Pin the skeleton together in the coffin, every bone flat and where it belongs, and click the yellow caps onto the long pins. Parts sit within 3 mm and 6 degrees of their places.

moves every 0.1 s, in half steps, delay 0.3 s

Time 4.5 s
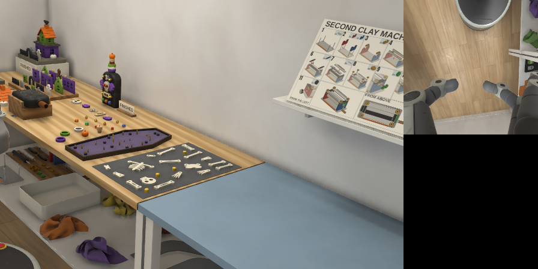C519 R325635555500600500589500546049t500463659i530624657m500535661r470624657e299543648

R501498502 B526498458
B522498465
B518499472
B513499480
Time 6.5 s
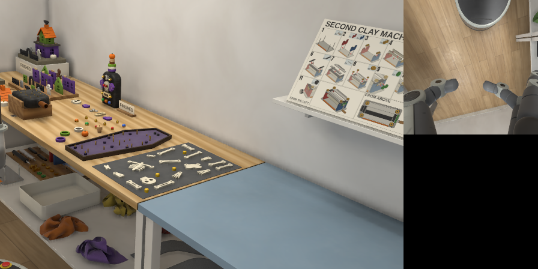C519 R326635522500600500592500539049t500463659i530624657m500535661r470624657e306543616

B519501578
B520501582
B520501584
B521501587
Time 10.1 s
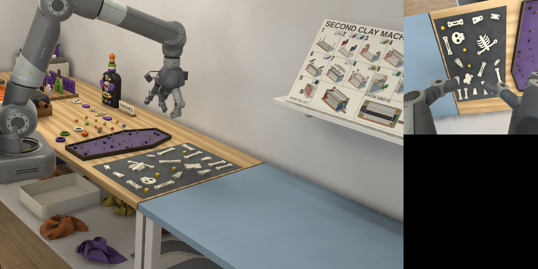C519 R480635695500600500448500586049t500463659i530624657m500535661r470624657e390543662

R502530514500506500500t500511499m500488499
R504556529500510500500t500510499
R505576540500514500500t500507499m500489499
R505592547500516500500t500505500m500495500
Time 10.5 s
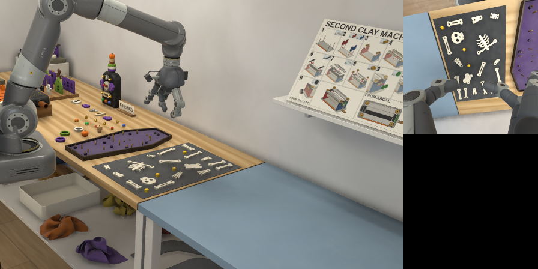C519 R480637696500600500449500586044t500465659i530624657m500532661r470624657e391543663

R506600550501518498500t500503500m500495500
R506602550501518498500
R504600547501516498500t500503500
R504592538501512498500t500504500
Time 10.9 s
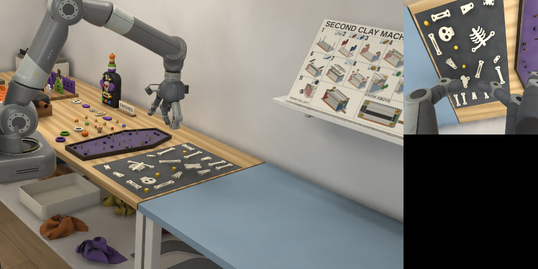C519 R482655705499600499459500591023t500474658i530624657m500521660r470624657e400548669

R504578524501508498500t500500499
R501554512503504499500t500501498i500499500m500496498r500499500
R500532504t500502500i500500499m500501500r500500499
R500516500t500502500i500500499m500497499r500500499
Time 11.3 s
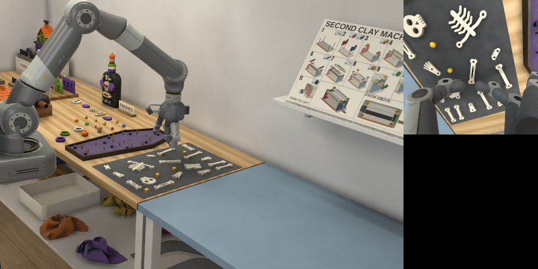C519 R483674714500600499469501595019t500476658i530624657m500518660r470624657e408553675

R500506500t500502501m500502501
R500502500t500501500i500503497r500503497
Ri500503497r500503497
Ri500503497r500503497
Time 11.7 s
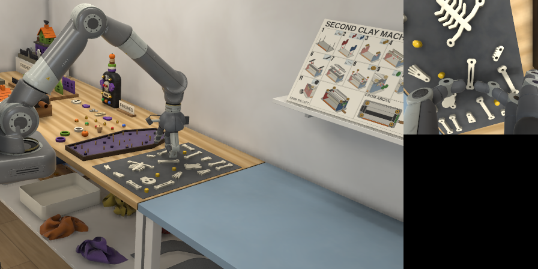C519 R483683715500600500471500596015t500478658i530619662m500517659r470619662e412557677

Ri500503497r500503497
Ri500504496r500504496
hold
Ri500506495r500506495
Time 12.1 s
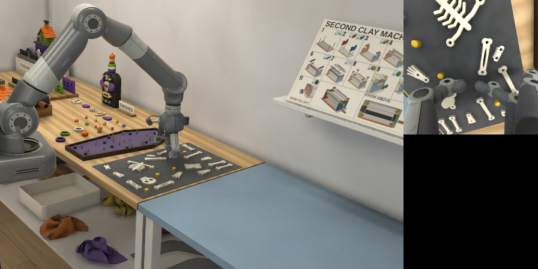C519 R483683715500600500471500596016t500479658i530616665m500518660r470616665e412557677

hold
R500498500500502500500
R498486499500506500500i500505496r500505496
R495474502500514500500t500496500i500505496m500504500r500505496
R485472508500542500500t500490500i500505496m500511500r500505496
R475480514500572500500i500504496m500510500r500504496
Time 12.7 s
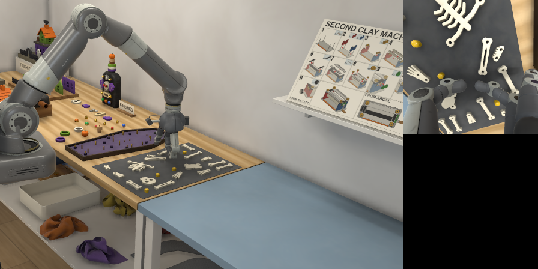C519 R483683715500600500472500596016t500479658i530618663m500518660r470618663e411556677

R467490517500588500500
R465498516500594500500
R467500517499596502500
R466500519499596502500
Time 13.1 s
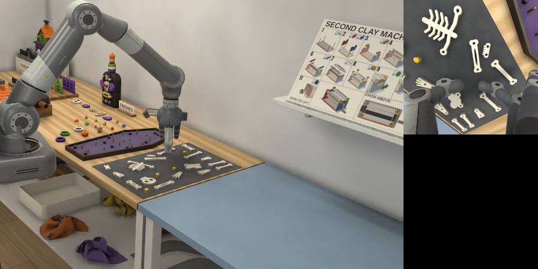C519 R479678718500600500512500599033t500471658i530623658m500528660r470623658e405553680

R466500519500596500500
R465502516500594500500
R468506515500588500500
R473512513500578500500e476500526
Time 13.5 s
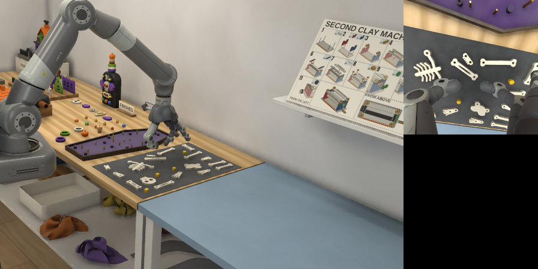C519 R471678721500600500576500565037t500469658i530624657m500529660r470624657e399552684

R481518511500554500500
R490524506500528500500
R497520501500510500500
R500512500
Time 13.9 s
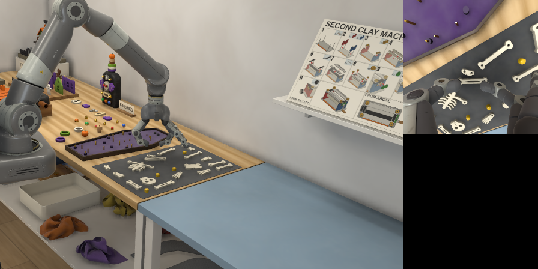C519 R465679724500600500599500512037t500469658i530624657m500529660r470624657e394551688

hold
hold
R500500500
hold
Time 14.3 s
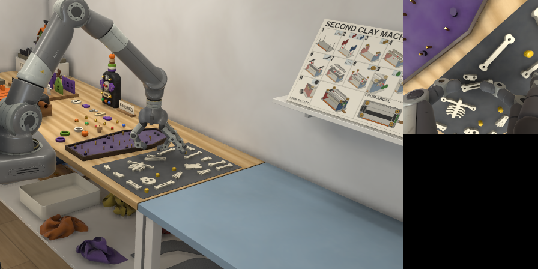C519 R464683725500600500600500499037t500469658i530624657m500529660r470624657e394552691

hold
R500510500
R500520500
R500526500
R500524500
R500518500
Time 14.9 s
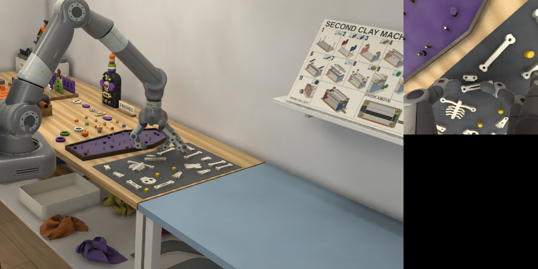C519 R464685725500600500600500499037t500469658i530624657m500529660r470624657e395553692

R501512498
hold
hold
Rt500506500m500496500
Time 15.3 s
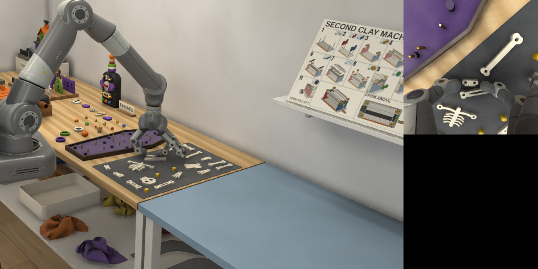C519 R464689725500600500600500499037t500469658i530624657m500529660r470624657e397555693

Rt500507500m500495500
Rm500495500
Rm500495500
Rt500498499m500498499
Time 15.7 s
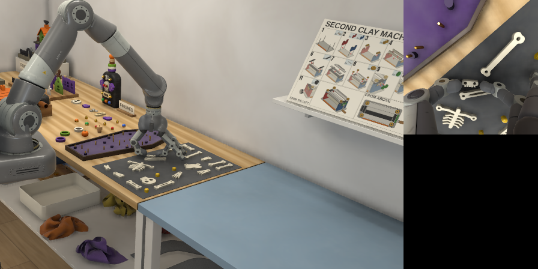C519 R464690725500600500600500499033t500471658i530624657m500527660r470624657e397555693

Rt500499499i500495505m500497498r500495505
R500500500t500501499i500493506m500496499r500493506
R500492500i500493506m500497499r500493506
R500480500i500495504r500495504
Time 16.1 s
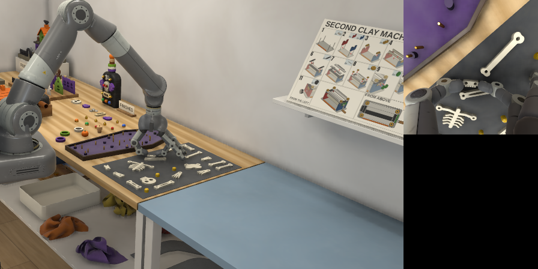C519 R464690725500600500600500499028t500473658i530624657m500524660r470624657e397555693

R498464499i500495504m500497499r500495504
R500454500
R500454500
R500460500
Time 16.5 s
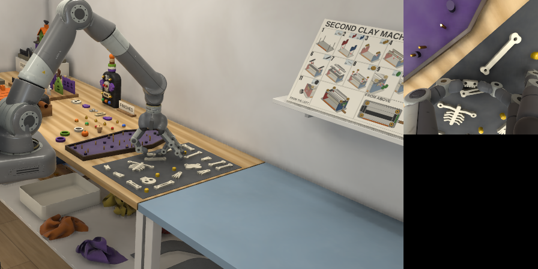C519 R464687725500600500600500499028t500473658i530617664m500524660r470617664e396554692

R499476502
hold
hold
hold
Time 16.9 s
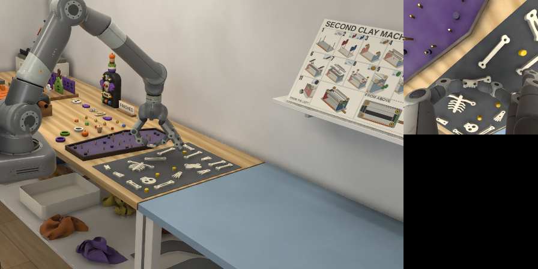C519 R464677725500600500600500499027t500473658i530614666m500524660r470614666e392551689

R499484506500492500500
R498470517500478500500
R493470541500446500500
R488480565499416502500
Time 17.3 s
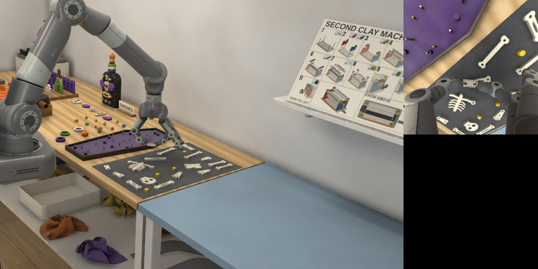C519 R464676726500600500600500502027t500473658i530614666m500524660r470614666e392550688

R485492580499400502500
R486498582500394500500
R486500582500392500500
R486500582500392500500
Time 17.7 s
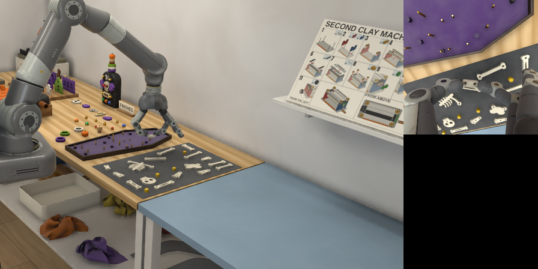C519 R461671739500600500583500556027t500473658i530614666m500524660r470614666e393551689

R486500582502392501500
R485500584502392501500
R486502582500394500500
R485510580501396498500e522532533
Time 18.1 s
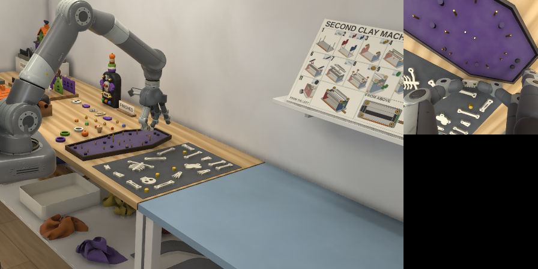C519 R458671757500600499513501599027t500473658i530614666m500524660r470614666e398556694

R486532569503410499500e523536534
R489554553502432501500e526540533
R497556528502464501500
R498544508
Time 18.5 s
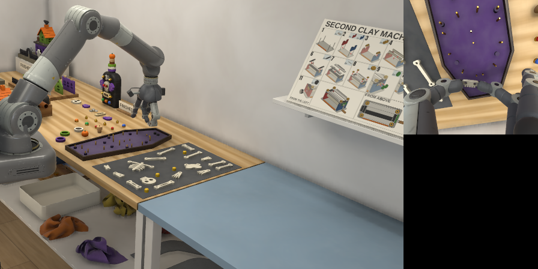C519 R455674774500600499440501580027t500473658i530614666m500524660r470614666e404563701

R498524499503498499500
R500510500501500498500
hold
hold
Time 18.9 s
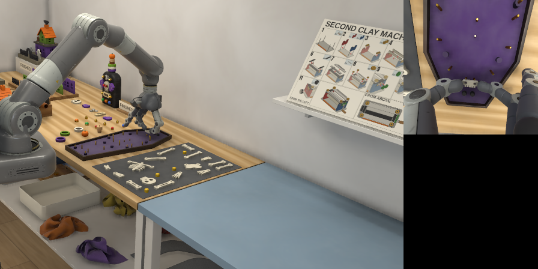C519 R454684778500600500427500569027t500473658i530614666m500524660r470614666e407568705

R501500498
hold
hold
hold
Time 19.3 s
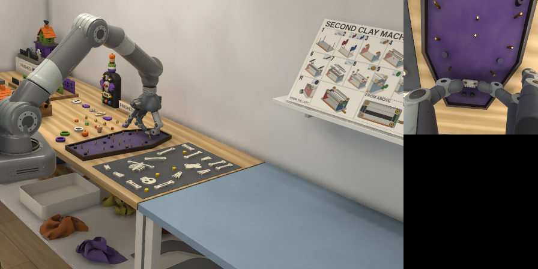C519 R454685778500600500428500569027t500473658i530614666m500524660r470614666e407569705

hold
R500504500
R500506500
R500508500
R501508498
R501508498
R500508500
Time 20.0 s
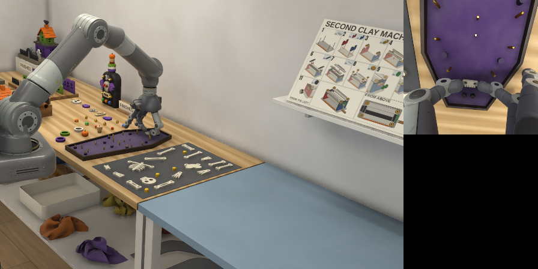C519 R454685778500600500428500569027t500473658i530614666m500524660r470614666e408569705

R500506500
R500504500
hold
hold
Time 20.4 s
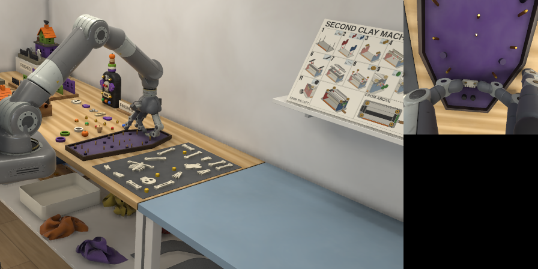C519 R455687778500600500428500569027t500473658i530614666m500524660r470614666e408570706

R500500500
hold
Rm500498499
R500498500t500501500m500499500
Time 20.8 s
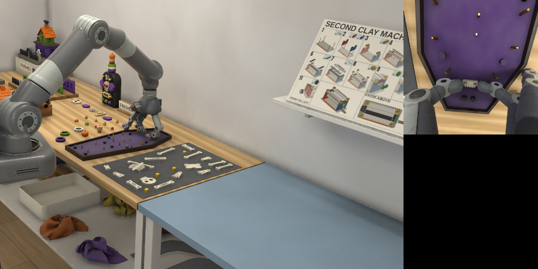C519 R455688778500600500428500569027t500473658i530614666m500524660r470614666e408570706

Rt500499500m500501500
R500498500t500497500m500502500
R500498500t500496500m500504500
Rt500497500i500505496m500504500r500505496
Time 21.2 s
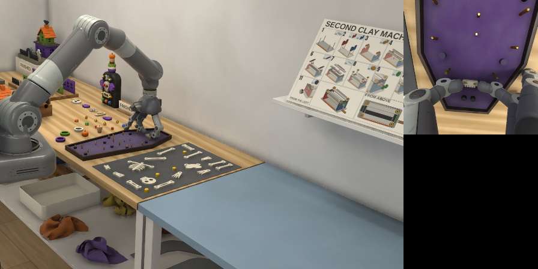C519 R455688778500600500428500569028t500473658i530614666m500524660r470614666e408570706

Rt500499500i500508494r500508494
Ri500508493r500508493
Ri500506495r500506495
R500496500i500504496r500504496
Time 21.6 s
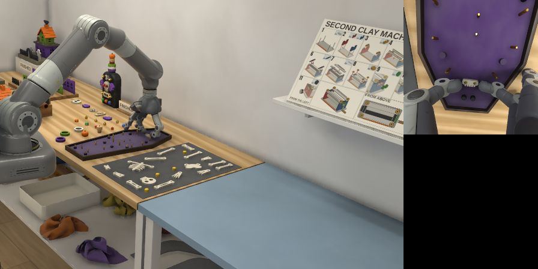C519 R455687778500600500428500569034t500469658i530616664m500527660r470616664e408570706

R500484500
R502468496500504500500t500499500m500501500
R512450481500526500500i500501499r500501499
R527440464500552500500
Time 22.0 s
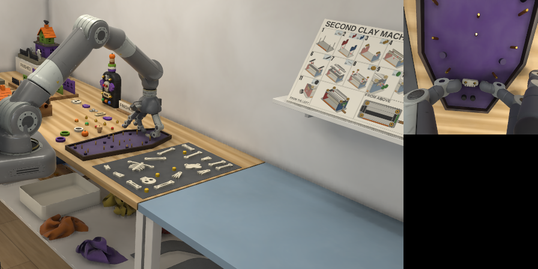C519 R455687778500600500428500569035t500469658i530623658m500528660r470623658e408569705

R537460447500576500500
R546486436499594502500
R549498433499602502500
R550500431500602500500
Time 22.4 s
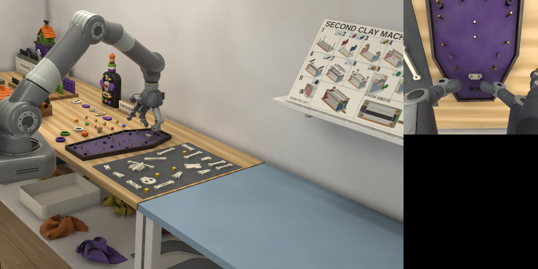C519 R458676773501600500450500587037t500469658i530624657m500529660r470624657e405563701

R550500431500600500500
R548500430500600500500
R550500431498602499500
R549500433498602499500
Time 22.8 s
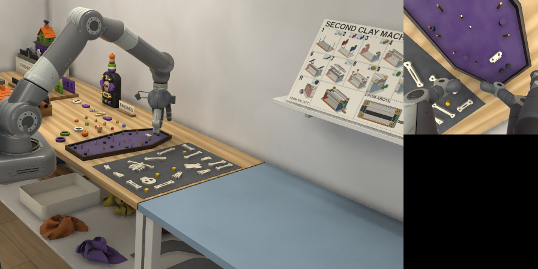C519 R468675760500600500516500599037t500469658i530624657m500529660r470624657e404562698

R547500432500600500500
R547500432500600500500e502506505
R549500433500602500500
R548500435498602499500
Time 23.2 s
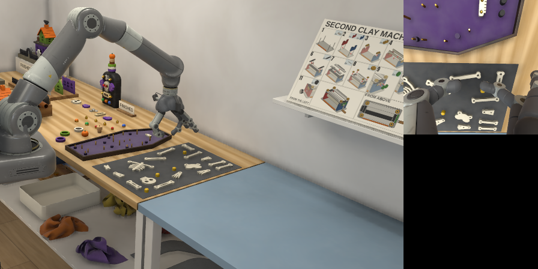C519 R480675742500600500587500550037t500469658i530624657m500529660r470624657e405561696

R548500430498600499500
R548500430500600500500
R549500433500600500500
R548504435498598499500
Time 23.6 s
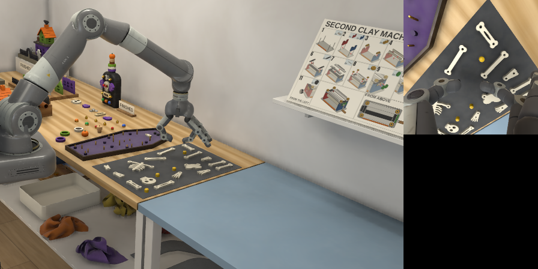C519 R491675727500600500596500473037t500469658i530624657m500529660r470624657e407564698

R543514441498590499500
R536526451501574498500
R521534470501544498500
R508530488498516499500
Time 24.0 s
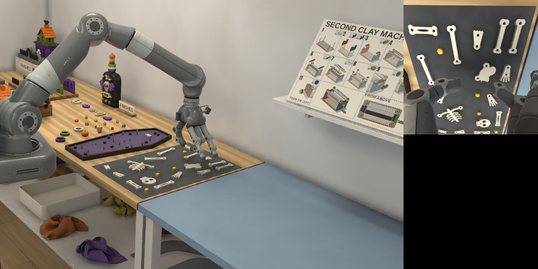C519 R500676714499600500558500418037t500469658i530624657m500529660r470624657e411568700

R501520498
R500510500
hold
hold
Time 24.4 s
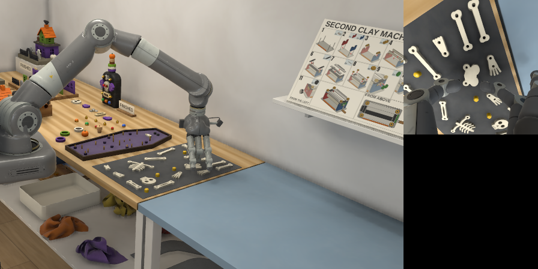C519 R506682707499600500523500403037t500469658i530624657m500529660r470624657e416573702

R500510500
R500520500
R500526500
R500524500
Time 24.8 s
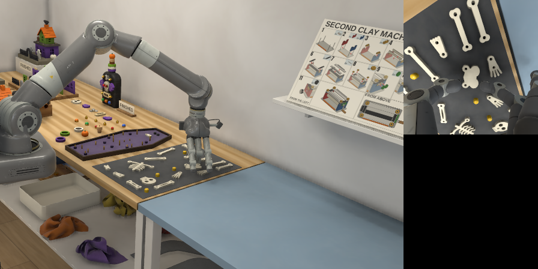C519 R506683707500600500524500403037t500469658i530624657m500529660r470624657e416574702

R498520499
R498512499
R500504500
hold
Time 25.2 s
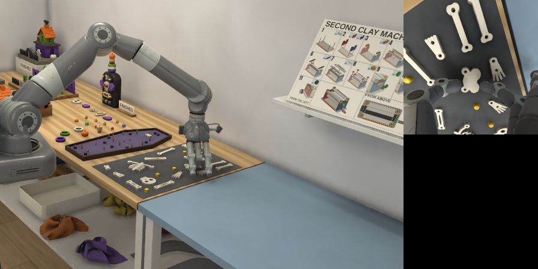C519 R506689707500600500524500403037t500469658i530624657m500529660r470624657e418576703

Rt500505500m500496500
Rt500506500m500495500
R500500500m500495500
Rm500495500
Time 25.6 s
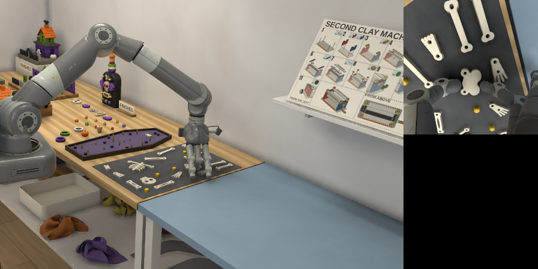C519 R506690707500600499524500403035t500469658i530624657m500528660r470624657e418576703

Rt500498500m500499500
Rt500499499i500497503m500497498r500497503
R500500500i500495505r500495505
R500492500t500502499i500493506m500496499r500493506
R500480500i500493505r500493505
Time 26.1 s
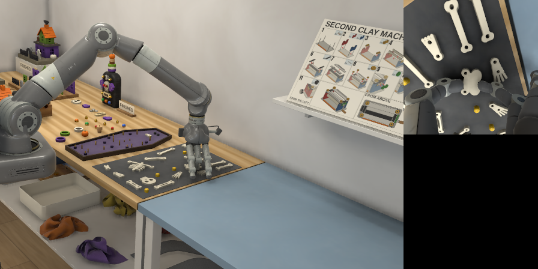C519 R506690707500600500524500403028t500473658i530624657m500524661r470624657e418576703

R500464500i500496503r500496503
R500454500i500495503m500497499r500495503
R500452500i500495503r500495503
R500460500i500495503r500495503
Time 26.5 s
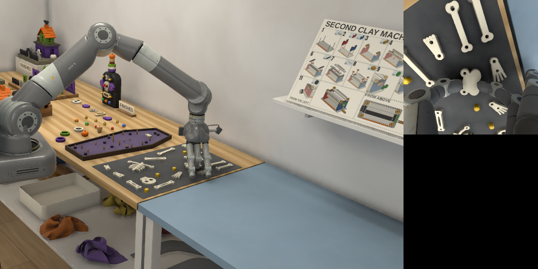C519 R506687707500600500524500403028t500472658i530616664m500523660r470616664e417574702

R500476500
hold
hold
hold
